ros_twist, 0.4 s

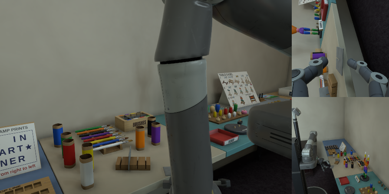R 320 205 27, 76 -53 -38, -35 16 -92, 45, tips 0 -42 176, 30 125 157, 0 27 178, -30 124 157. Base. Camera -154 592 403, 87 -45 -20, -46 -89 0

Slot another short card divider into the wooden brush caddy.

twist: {linear: {x: 0.007, y: 0.001, z: -0.035}, angular: {x: -0.17, y: -0.27, z: -0.02}}
gripper: {position: 0.030}
thumb: {thumb_x: 0.000, thumb_y: 0.012, thumb_z: -0.001}
index: {index_x: 0.000, index_y: -0.001, index_z: 0.003}
middle: {middle_x: 0.000, middle_y: -0.014, middle_z: -0.004}
ring: {ring_x: 0.000, ring_y: -0.002, ring_z: 0.002}
cmd_vel: {linear: {x: 0.000, y: 0.000}, angular: {z: 0.000}}
